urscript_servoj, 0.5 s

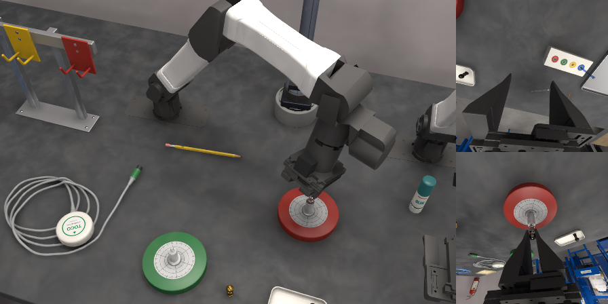R joints 61 37 63 82 110 96, 277 66 80, 28 -20 -94, 56 83 -1, 13. L joints 0 26 75 80 88 0, 397 295 111, -3 -3 -100, 0 100 -3, 75. Camera 814 34 827, -62 -15 -77, -22 97 -2
servoj([1.0722, 0.6493, 1.1070, 1.4290, 1.9140, 1.6755]) # right
rq_move(212) # right
servoj([0.0003, 0.4521, 1.3123, 1.4046, 1.5404, 0.0030]) # left
rq_move(0) # left

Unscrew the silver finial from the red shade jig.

servoj([1.0487, 0.4310, 1.4571, 0.9405, 1.7439, 0.4930]) # right
rq_move(219) # right
